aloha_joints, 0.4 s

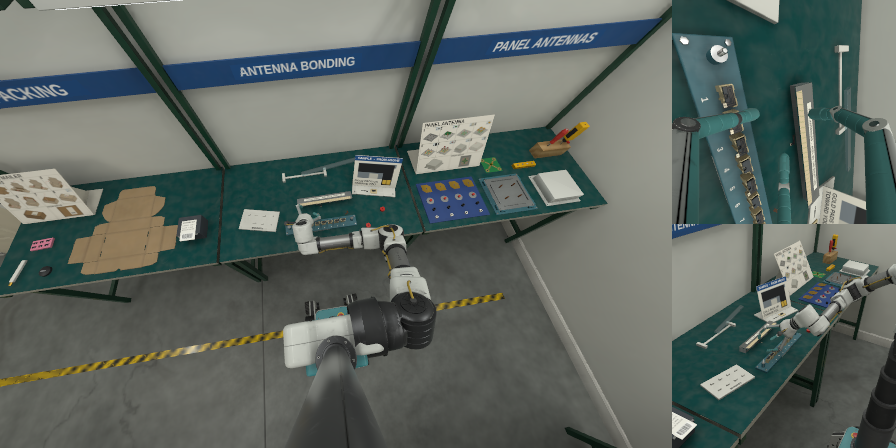R joints 52 17 -93 100 9 -84 129, 611 63 78, 67 -2 -75, 59 -60 54, 74, tips 0 -44 199, 38 22 199, -37 22 199. Torso joints 458. Base. Camera 39 -14 1160, 41 -6 -91, -16 -99 0
[0.912, 0.288, -1.625, 1.737, 0.161, -1.462, 2.246, 0.42, 0.000, -0.044, 0.199, 0.038, 0.022, 0.199, -0.037, 0.022, 0.199, 0.458, 0.000, 0.000, 0.000]

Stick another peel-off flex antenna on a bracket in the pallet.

[1.038, 0.272, -1.635, 1.614, 0.376, -1.451, 1.967, 0.43, 0.000, -0.044, 0.199, 0.038, 0.022, 0.199, -0.038, 0.022, 0.199, 0.458, 0.000, 0.000, 0.000]
